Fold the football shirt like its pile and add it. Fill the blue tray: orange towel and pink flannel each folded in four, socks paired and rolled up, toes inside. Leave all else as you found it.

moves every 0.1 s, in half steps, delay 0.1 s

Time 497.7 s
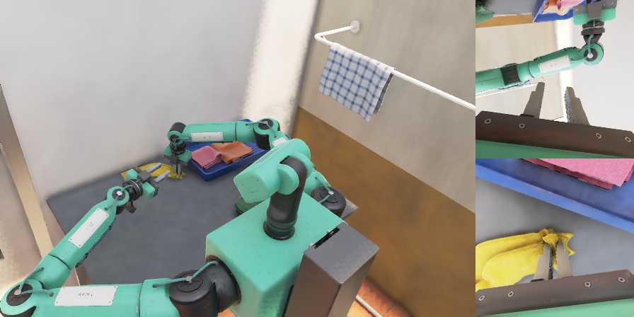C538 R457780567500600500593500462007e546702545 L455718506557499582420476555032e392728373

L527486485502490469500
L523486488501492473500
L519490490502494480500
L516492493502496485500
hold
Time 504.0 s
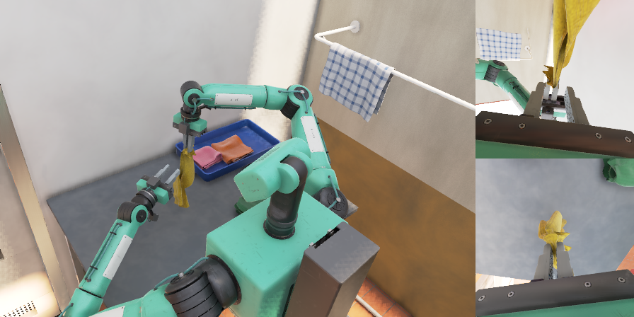C538 R472711521495599491588500452007e566665542 L462715502548483586412498548032e409764375

hold
hold
hold
hold
hold
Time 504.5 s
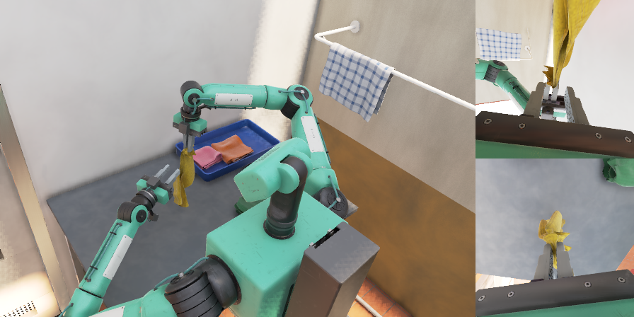C538 R472711521495599491588500452007e566664542 L462715502548483586412498548032e409764375

hold
hold
hold
hold
R498500492 L504498498500500500514
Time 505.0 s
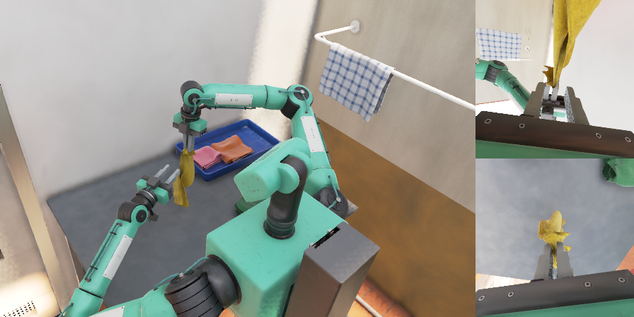C538 R472711521495599491588500452007e566664542 L462715502548483586412498548032e409764375

R492502482
R486502471
R483504465
R484504463
R483504465
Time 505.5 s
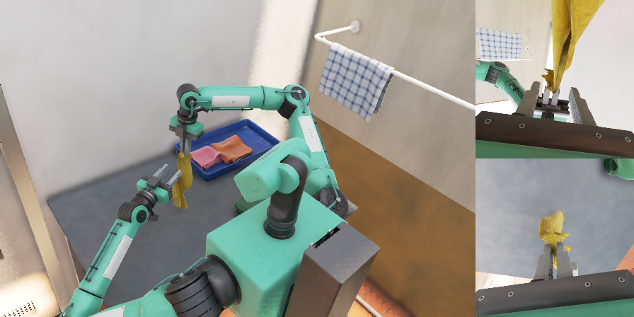C538 R469712515495599491588500452007e562664541 L462715502548483586412498548046e409764375

R483504465
R483504465
R484504463
R484504463e473492487
R485504466
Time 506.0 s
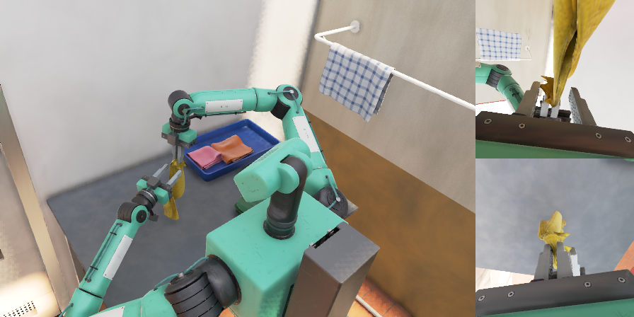C538 R464713506495599491588500452007e555663539 L462715502548483586412498548046e409764375

R488502472
R491502479
R495502485 L503498499
R498500492
hold
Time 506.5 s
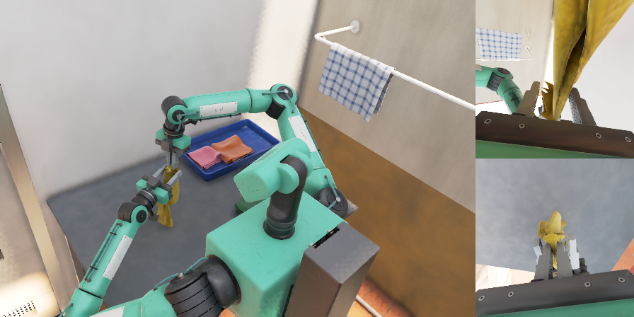C538 R460715499495599491588500452007e550662536 L462715502548483586412499548046e409764375

hold
hold
hold
hold
hold
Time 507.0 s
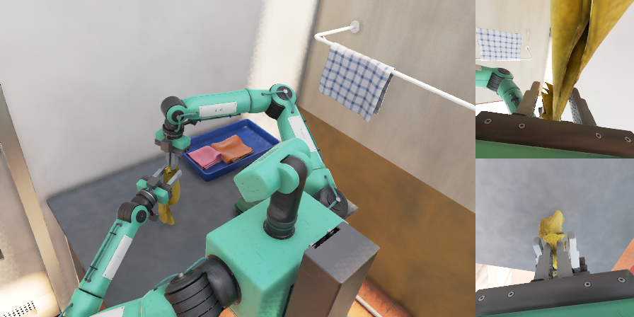C538 R460715499495599491588500452007e550662536 L462715502548483586412498548046e409764375

hold
hold
hold
hold
hold
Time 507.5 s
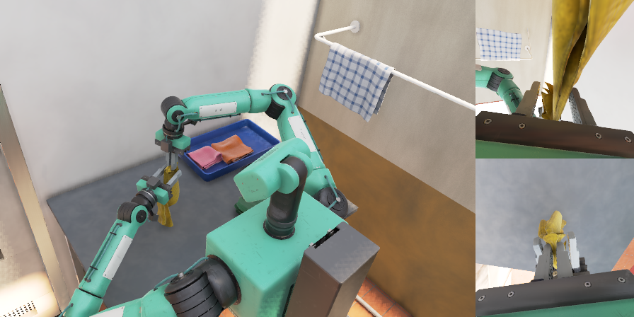C538 R460715499495599491588500452007e550662536 L462715502548483586412498548046e409764375

hold
hold
hold
hold
hold
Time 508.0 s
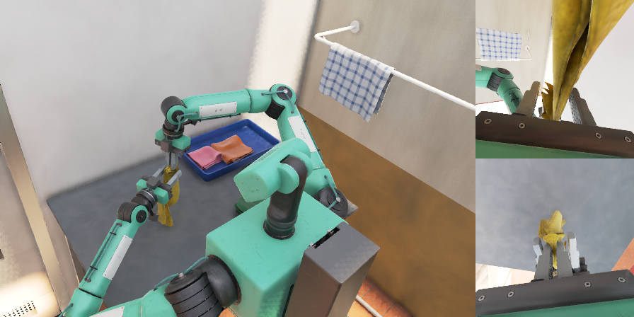C538 R460715499495599491588500452007e550662536 L462715502548483586412498548046e409764375

hold
hold
hold
hold
hold
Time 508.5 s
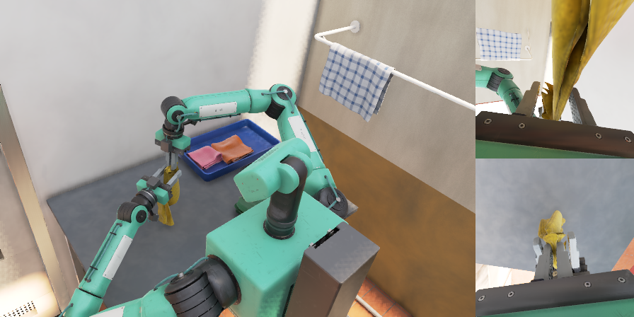C538 R460715499495599491588500452007e550662536 L462715502548483586412498548046e409764375

hold
hold
hold
hold
hold
